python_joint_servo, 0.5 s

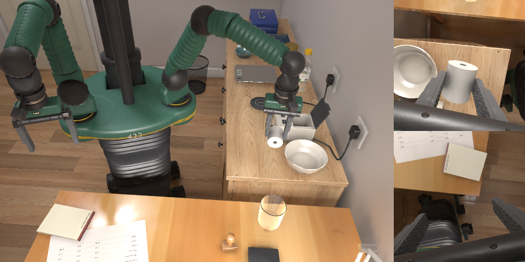R joints 0 -3 -5 100 0 83 -5, 390 -225 259, 0 0 -100, 0 -100 0, 110. L joints 32 23 -4 81 2 75 -63, 443 463 181, 1 0 -100, -45 -89 -1, 47. Torso joints 473. Base. Camera 1094 18 868, -72 19 -67, 25 97 0
right.servo_j([-0.002, -0.056, -0.084, 1.753, -0.004, 1.445, -0.082])
right.gripper.move(0.110)
left.servo_j([0.566, 0.398, -0.062, 1.422, 0.030, 1.313, -1.100])
left.gripper.move(0.047)
torso.move(0.473)
base.move(0.000, 0.000, 0.000)

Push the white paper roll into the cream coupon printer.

right.servo_j([-0.002, -0.056, -0.083, 1.753, -0.005, 1.445, -0.080])
left.servo_j([0.791, 0.473, -0.133, 1.334, 0.066, 1.334, -1.327])
left.gripper.move(0.041)
